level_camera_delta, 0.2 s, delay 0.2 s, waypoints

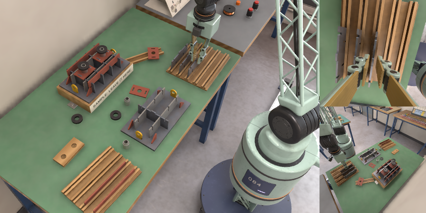R 209 1096 1120, 0 100 0, 85 0 -53, 19. Base. Camera 2001, 3 80 60, 100 -3 0

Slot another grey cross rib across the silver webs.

R500518500500500501500 B500500500
